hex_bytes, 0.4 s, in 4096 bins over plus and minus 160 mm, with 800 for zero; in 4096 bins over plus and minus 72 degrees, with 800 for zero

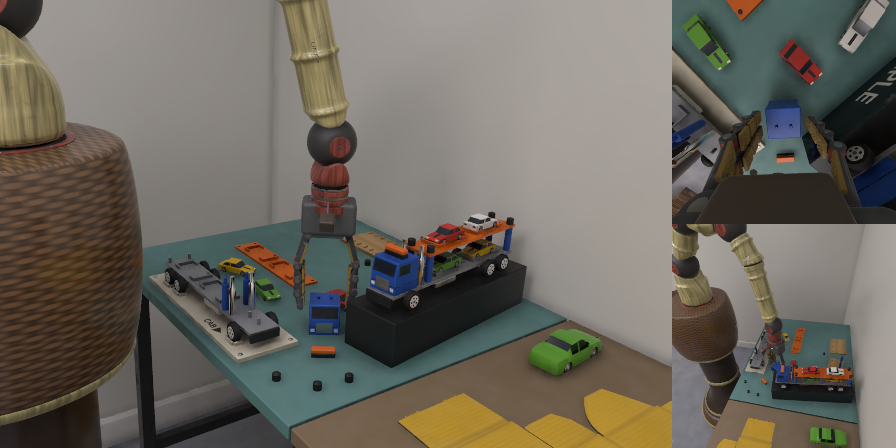R 4 511 1081, 0 100 0, 100 0 1, 72. Base. Camera 573, 1 33 94, 100 -4 0

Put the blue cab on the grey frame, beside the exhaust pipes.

8027FA85880080080073E800800800
